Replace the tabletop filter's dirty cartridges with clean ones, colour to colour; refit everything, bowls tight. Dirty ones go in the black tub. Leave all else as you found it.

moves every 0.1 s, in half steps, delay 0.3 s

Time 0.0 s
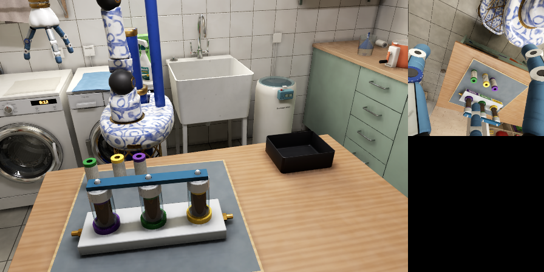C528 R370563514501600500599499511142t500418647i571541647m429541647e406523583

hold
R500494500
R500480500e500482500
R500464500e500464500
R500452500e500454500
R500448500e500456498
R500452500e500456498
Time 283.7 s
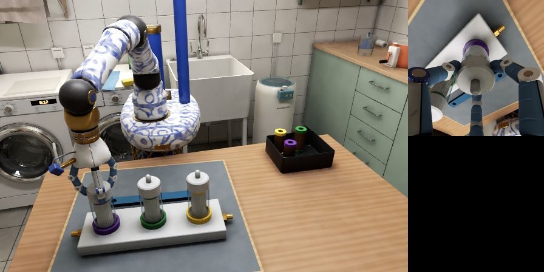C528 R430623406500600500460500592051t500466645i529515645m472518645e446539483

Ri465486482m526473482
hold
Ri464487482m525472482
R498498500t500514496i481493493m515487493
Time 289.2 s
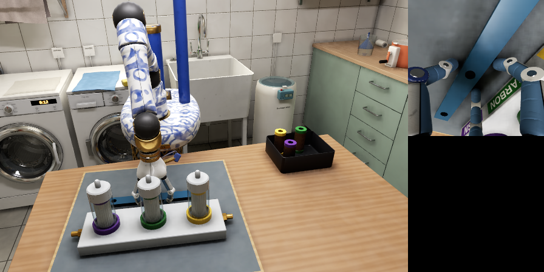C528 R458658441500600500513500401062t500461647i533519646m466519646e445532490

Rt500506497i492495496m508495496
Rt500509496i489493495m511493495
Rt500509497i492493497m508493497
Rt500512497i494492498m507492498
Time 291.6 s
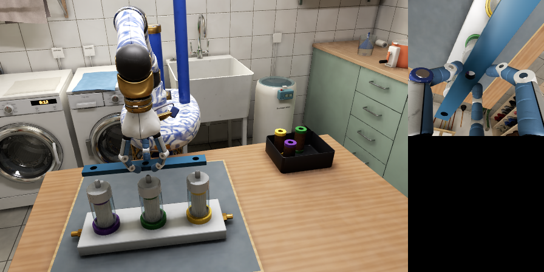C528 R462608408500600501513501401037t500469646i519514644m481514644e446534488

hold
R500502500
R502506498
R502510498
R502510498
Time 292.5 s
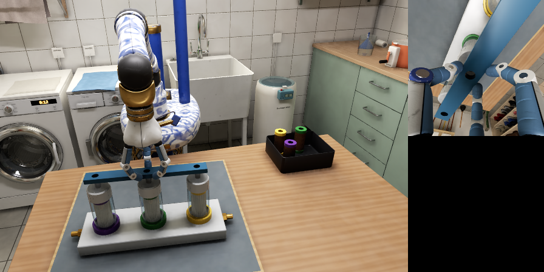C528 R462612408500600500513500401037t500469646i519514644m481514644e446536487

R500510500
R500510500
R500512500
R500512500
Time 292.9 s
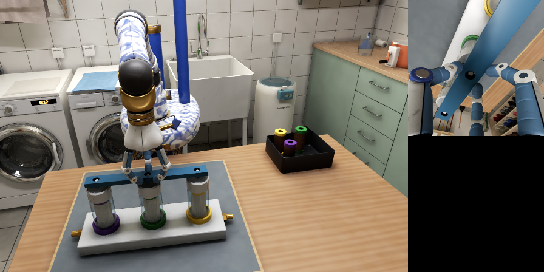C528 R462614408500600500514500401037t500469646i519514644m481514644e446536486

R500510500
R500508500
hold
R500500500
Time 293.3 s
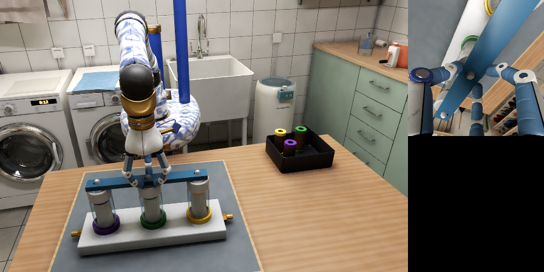C528 R462617408500600500514500401037t500469646i519514644m481514644e447537486

hold
hold
hold
hold
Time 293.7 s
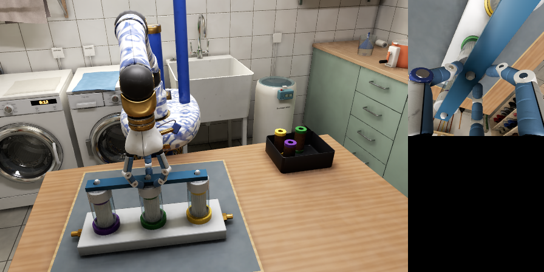C528 R462617408500600500514500401037t500469646i519514644m481514644e447537486

hold
R500500500500498500500t500508498i496495498m504495498
R500500500500494500500t500503499i499498499m501498499
R500500498500492500500t500499500i501500500m499500500
R500496500500494500500t500499500i502500500m499501500
R498478500t500499500i502500500m498501500
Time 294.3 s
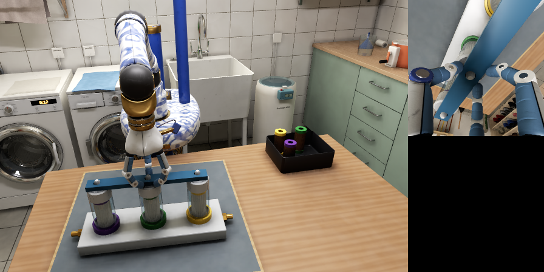C528 R463617408500600500515500401037t500469646i519515644m481514644e447537486

R498454502500502500500t500498500i503501500m497501500
R499428510500506500500t500495500i507503501m493504501
R498412524500508500500t500489500i514506502m486506502
R492410554t500485500i518508502m482508502
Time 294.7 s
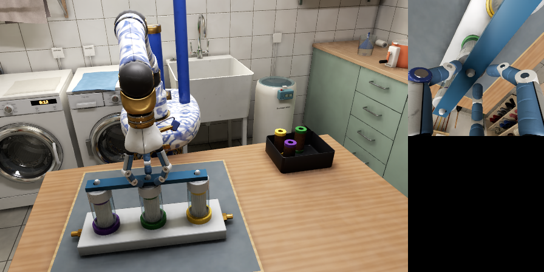C528 R462614407500600500518500402041t500467646i521515644m479515644e446537486

R488418583500502500500t500482500i520509501m480509501
R485430599t500482500i519509501m481510501
R487442597t500486500i515508500m485508500
R490460578t500493500
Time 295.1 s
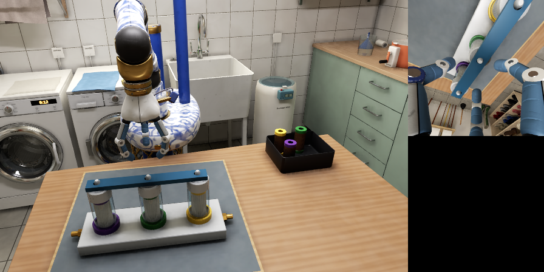C528 R461597415500600500514500401072t500453646i536522646m464522646e446529493

R492474552
R496488526i502501500m498501500
R499496508
hold
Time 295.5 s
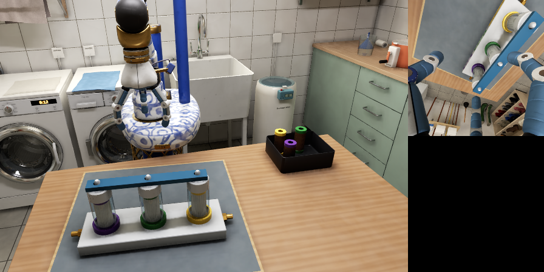C528 R459585433500600499514499401108t500437647i553531646m447531646e444516512

hold
hold
hold
hold
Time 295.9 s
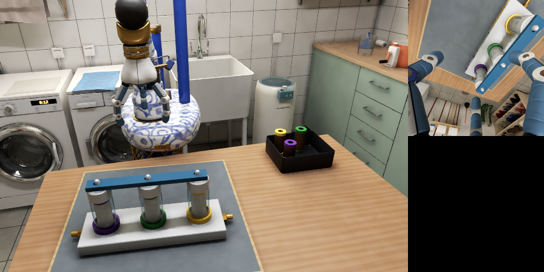C528 R458584435500600500514500401110t500437647i554532647m446532647e443515515

hold
hold
hold
hold
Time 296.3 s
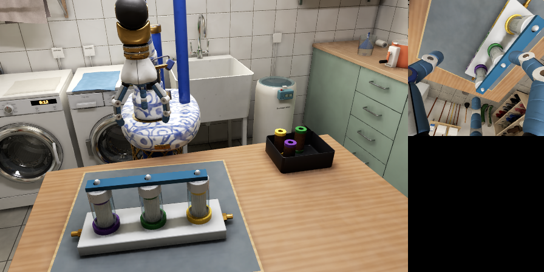C528 R458585435500600500514500401110t500437647i554532647m446532647e443515515

hold
hold
hold
hold
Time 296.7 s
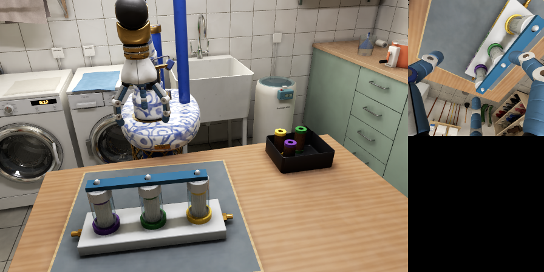C528 R458585435500600500514500401110t500437647i554532647m446532647e443515515

done
